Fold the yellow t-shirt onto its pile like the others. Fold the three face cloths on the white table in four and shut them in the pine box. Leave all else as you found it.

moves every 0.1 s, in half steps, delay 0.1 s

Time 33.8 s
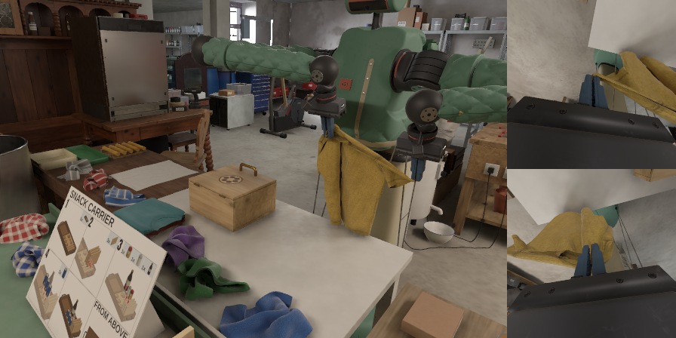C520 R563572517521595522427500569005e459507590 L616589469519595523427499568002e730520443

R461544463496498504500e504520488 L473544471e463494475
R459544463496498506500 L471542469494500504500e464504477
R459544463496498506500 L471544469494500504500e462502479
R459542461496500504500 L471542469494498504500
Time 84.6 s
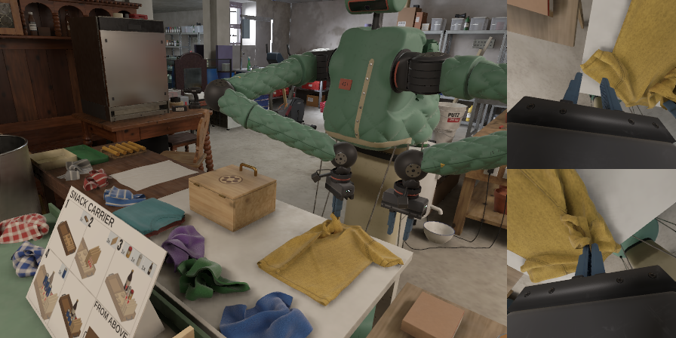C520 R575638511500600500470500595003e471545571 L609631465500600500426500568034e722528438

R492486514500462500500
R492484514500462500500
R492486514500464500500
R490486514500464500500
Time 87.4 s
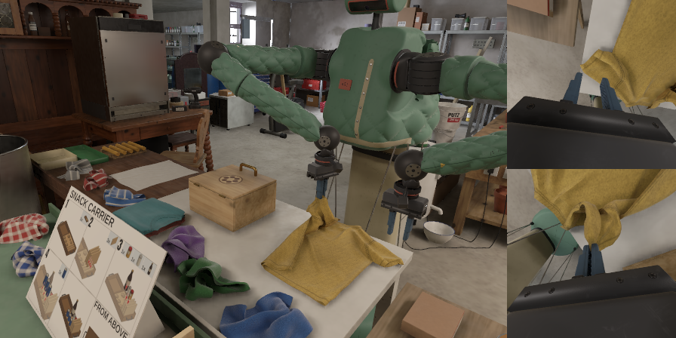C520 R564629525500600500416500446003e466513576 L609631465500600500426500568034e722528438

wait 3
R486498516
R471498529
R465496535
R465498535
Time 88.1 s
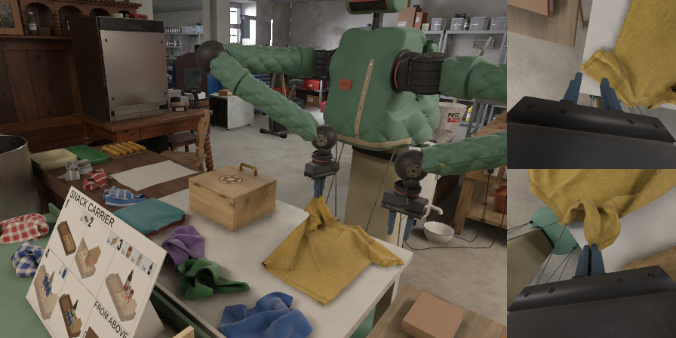C520 R561629528500600501416500447003e464512579 L609631465500600500426500568034e722528438

R465502535e481494536
R469506533e483496532
R471514529e485502528
R471522529
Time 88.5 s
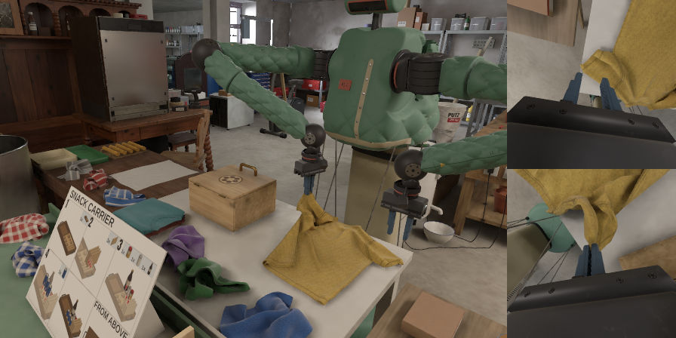C520 R553629534500600500415500447003e459511588 L609631465500600500426500568034e723528438

R471526529
R471526529
R471528529502500502500
R474530525504500504500
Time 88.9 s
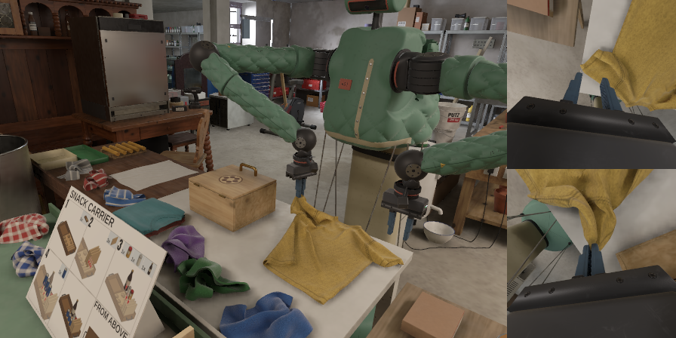C520 R546635540500600500415500447003e455513595 L609631465500600500426500568034e723528438

R476534520508500506500
R480538518512500508500
R480540518512500508500
R482534516510500508500
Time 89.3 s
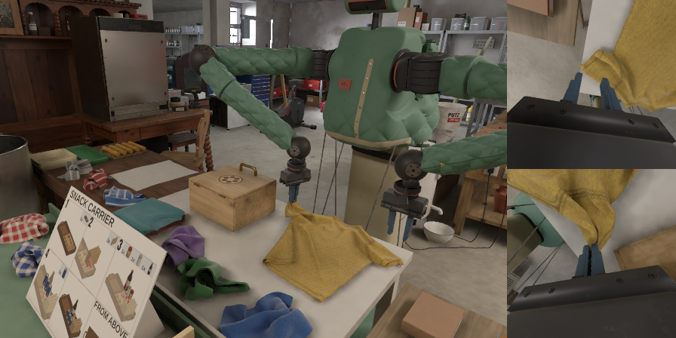C520 R541643544496600507415500447003e455517595 L609631465500600500426500568034e723528438

R486520512508500506500
hold
hold
R502498502
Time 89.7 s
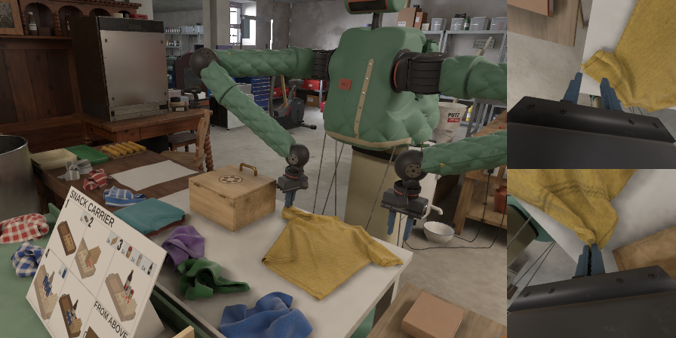C520 R538648546493599512415500447003e456519593 L609631465500600500426500568034e723528438

hold
hold
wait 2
L464496505500490500494
L426496507500480500500e407508454
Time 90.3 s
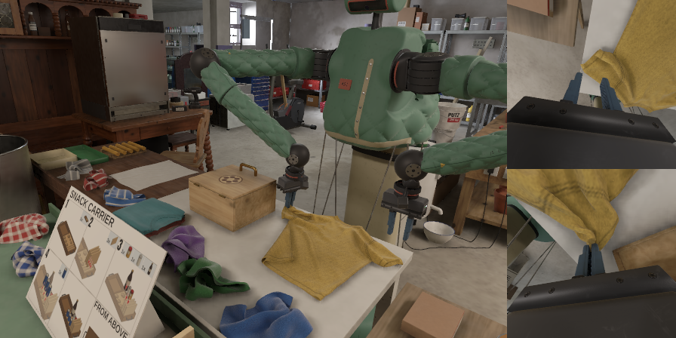C520 R538648546493599512415500447003e457519592 L608631465500600500426500567034e723528438

L408498508498478500500e387512450
L410498506498478500500e397512458
L412498508500478500500
L414494508500478500500
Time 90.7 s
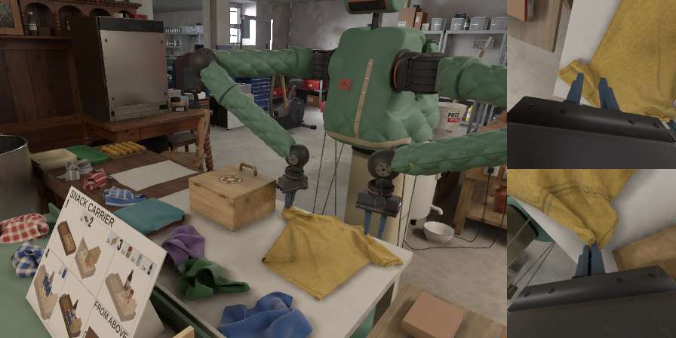C520 R538649546493599512415500447003e456519592 L588631466500600500415500553028e702530429

L416494508500478500500
L414498508500478502500
L414508510500478502500
L414516510500476500500e398518486
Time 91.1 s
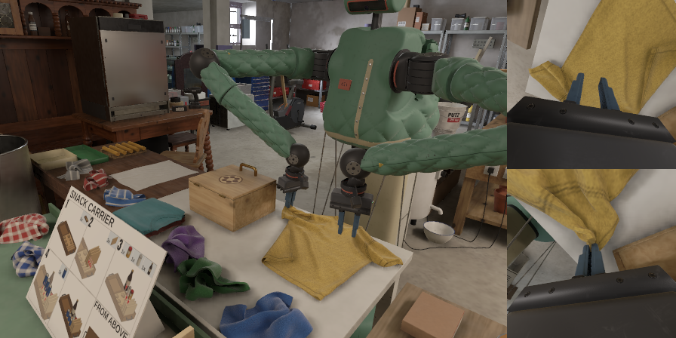C520 R538648546493599512415500447003e457519592 L569631467500600500408500538028e682533423

L414518508498476500500e400518490
L414518508498478502500e404522496
L416520510500478502500e406524500
L416520510500478500500
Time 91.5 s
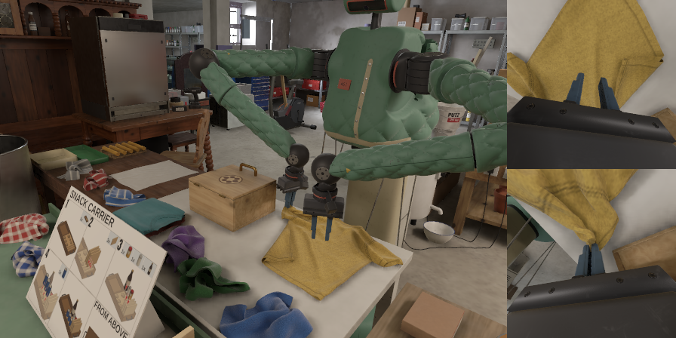C520 R538649546493599512415500447003e457519592 L550636468500600500402500521028e662537421

L418518510500478500500
L422516510500478502500
L452510507
L484502504498496502500
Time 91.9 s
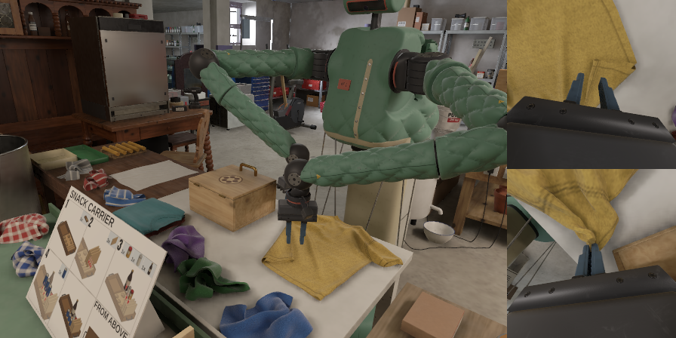C520 R538649546493599512415500447003e457519592 L533641469500600501400500505028e644542422

hold
L504496502500500500500
L502496502
hold
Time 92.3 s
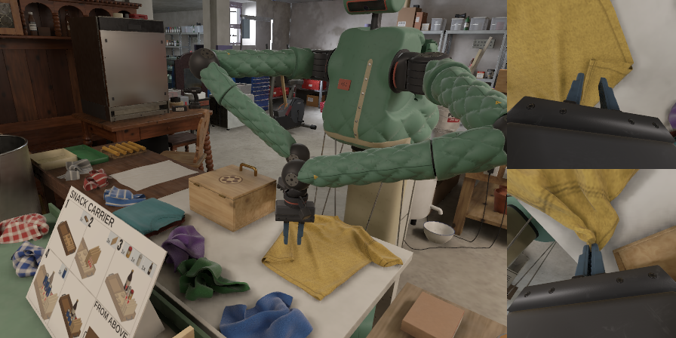C520 R539648546492599512415500447003e457519592 L533641469500600500400500504028e642543423

hold
hold
L502520498
L504542494e486522506
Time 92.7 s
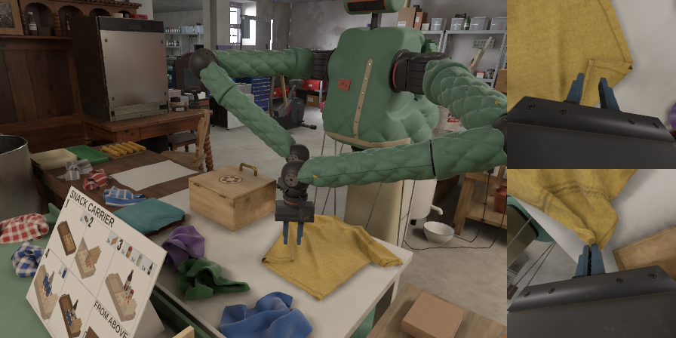C520 R538649546493599512415500447003e457519592 L532641469500600500400500505028e642543423

L504546494e484522506
L502536496e486522506
L500530500e484522506
L500522502e486514504
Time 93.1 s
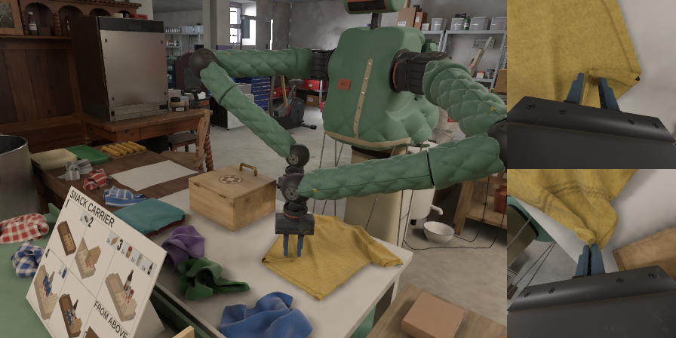C520 R538649546493599512415500447003e457519592 L533651468500600500400500505028e641547423

L500512502e488512504
hold
hold
hold
L500498504500500500497
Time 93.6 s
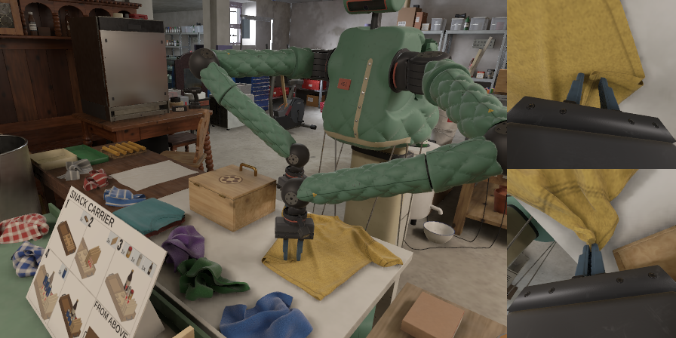C520 R538648546493599512415500447003e457519592 L533654468500600500400500505028e640549424

hold
hold
L502496502498500500497
hold
L502498502500500500497
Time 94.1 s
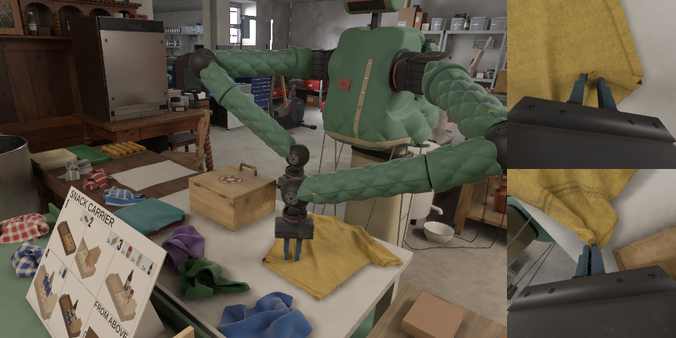C520 R538649546493599512415500447003e457519592 L533654468500600500400500505022e640549424

L500498502
L500498502500500500497
hold
L500498504500500500497
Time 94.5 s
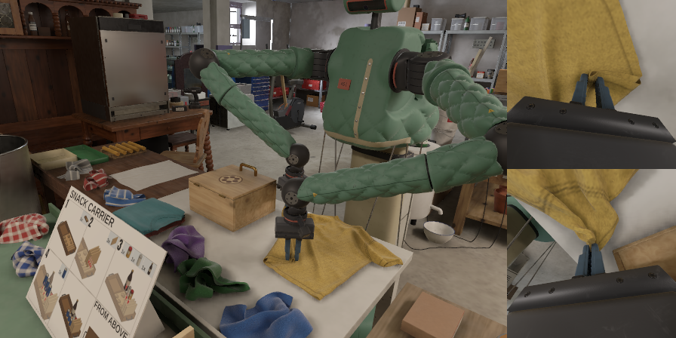C520 R538648546493599512415500447003e457519592 L533654468500600500400500505017e641549424

hold
L502496502500500500497
hold
L500498502500500500497
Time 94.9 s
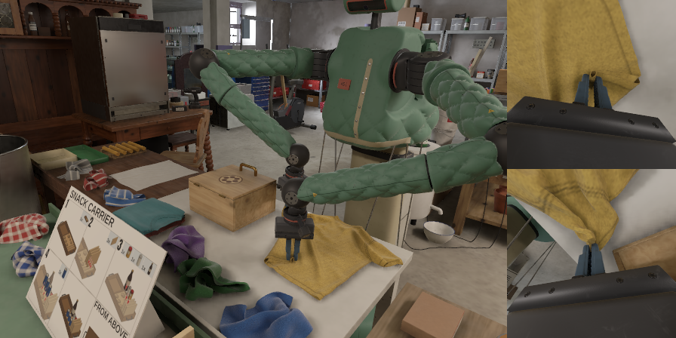C520 R538648546493599512415500447003e457519592 L533654468500600500400500505011e641549424

hold
L500498504498500498497
hold
L500498502500500500500
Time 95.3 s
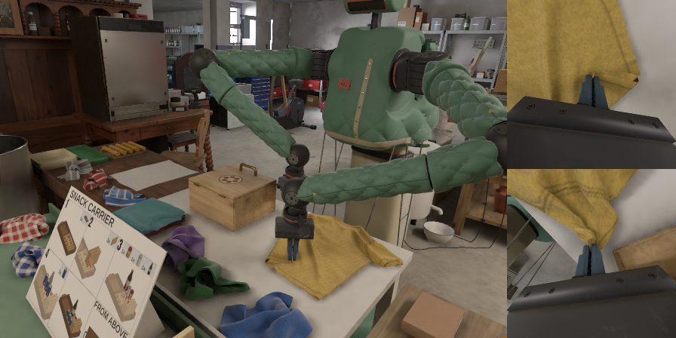C520 R538648546493599512415500447003e457519592 L533654468500600500400500505003e640549424

hold
hold
L502498504500500500507
hold
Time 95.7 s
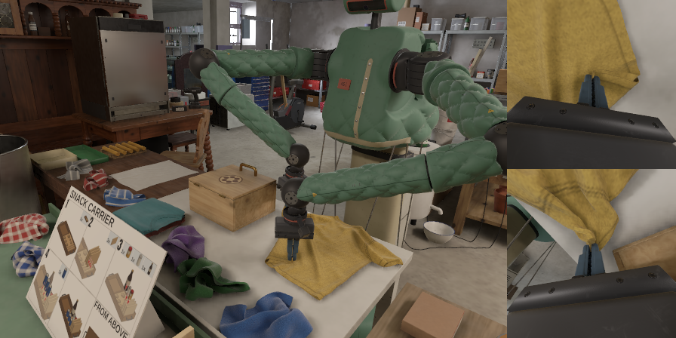C520 R538648546493599512415500447003e457519592 L533654468500600500400500505003e640549424

L500498502
hold
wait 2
L500498502500500500490
hold
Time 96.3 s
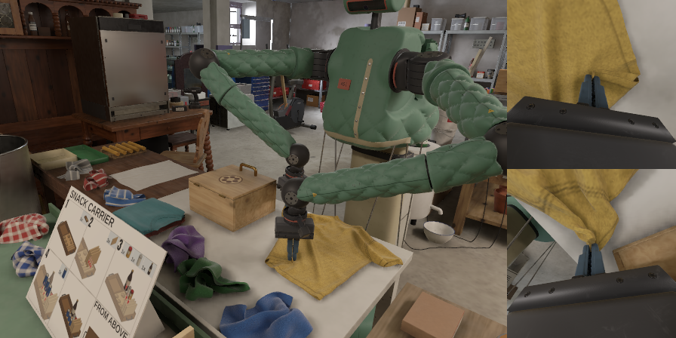C520 R538648546493599512415500447003e457519592 L533654468500600500400500505003e640549424

hold
hold
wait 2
L490478504498508500500
L478462506498518500500
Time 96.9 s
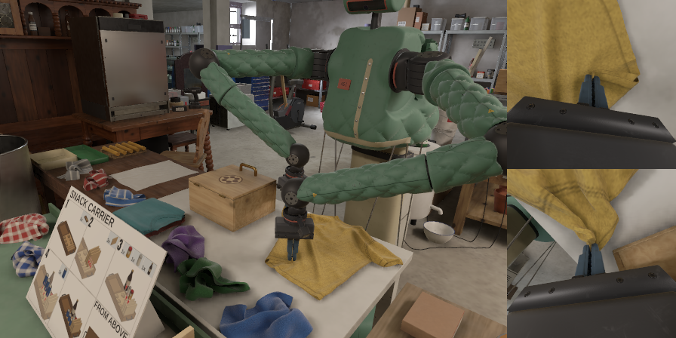C520 R538648546493599512415500447003e457519592 L533654468500600500400500505002e640549424

L466462511500524500500
L460472513500526500500
L456476513500528500500e446490507
L454478513500528500500
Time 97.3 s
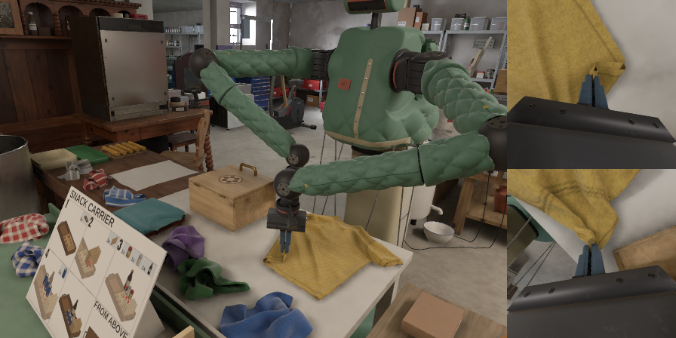C520 R538649546493599512415500447003e457519592 L526647469500600500402500521002e635546424

L454478513500528500500
L456480515500528500500
L454486515498530500500
L454494517500532500500
